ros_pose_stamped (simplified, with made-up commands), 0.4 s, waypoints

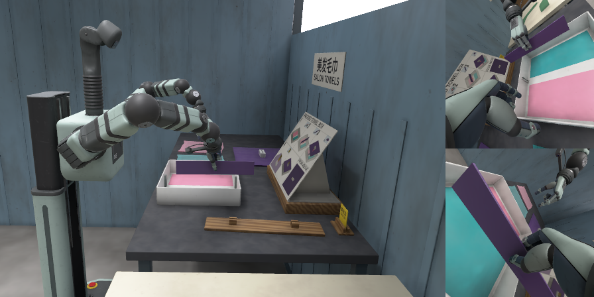R 499 -13 927, 20 12 -97, -1 99 12, 0, tips 13 35 104, 20 44 105, 6 45 105, -9 35 48. L 449 245 976, 0 0 -100, -65 76 0, 39, tips 13 -4 105, 13 -75 105, 5 -37 62, -9 -34 56. Base. Camera 482 -1243 1329, 3 97 -26, 100 -3 3
right_pose: {position: {x: 0.4987, y: -0.0133, z: 0.9265}, orientation: {x: 0.002, y: 0.993, z: 0.059, w: 0.102}}
right_gripper: {position: 0.0000}
right_thumb: {thumb_x: 0.0129, thumb_y: 0.0345, thumb_z: 0.1037}
right_index: {index_x: 0.0202, index_y: 0.0444, index_z: 0.1055}
right_middle: {middle_x: 0.0058, middle_y: 0.0449, middle_z: 0.1048}
right_ring: {ring_x: -0.0086, ring_y: 0.0350, ring_z: 0.0476}
left_pose: {position: {x: 0.4493, y: 0.2450, z: 0.9762}, orientation: {x: -0.346, y: 0.938, z: -0.002, w: 0.000}}
left_gripper: {position: 0.0391}
left_thumb: {thumb_x: 0.0129, thumb_y: -0.0040, thumb_z: 0.1045}
left_index: {index_x: 0.0132, index_y: -0.0746, index_z: 0.1053}
left_middle: {middle_x: 0.0053, middle_y: -0.0367, middle_z: 0.0625}
left_ring: {ring_x: -0.0085, ring_y: -0.0338, ring_z: 0.0557}
base: {forward: 0.0000, left: 0.0000, turn_left: 0.000}

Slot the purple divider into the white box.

right_pose: {position: {x: 0.4474, y: 0.0636, z: 0.9228}, orientation: {x: -0.007, y: 0.993, z: 0.060, w: 0.101}}
right_thumb: {thumb_x: 0.0176, thumb_y: 0.0665, thumb_z: 0.0838}
right_index: {index_x: 0.0149, index_y: 0.0255, index_z: 0.0953}
right_middle: {middle_x: 0.0034, middle_y: 0.0287, middle_z: 0.0948}
right_ring: {ring_x: -0.0085, ring_y: 0.0349, ring_z: 0.0477}
left_pose: {position: {x: 0.4493, y: 0.2448, z: 0.9762}, orientation: {x: -0.349, y: 0.937, z: -0.002, w: 0.001}}
left_thumb: {thumb_x: 0.0129, thumb_y: -0.0042, thumb_z: 0.1045}
left_index: {index_x: 0.0132, index_y: -0.0748, index_z: 0.1053}
left_middle: {middle_x: 0.0053, middle_y: -0.0367, middle_z: 0.0622}
left_ring: {ring_x: -0.0087, ring_y: -0.0338, ring_z: 0.0557}
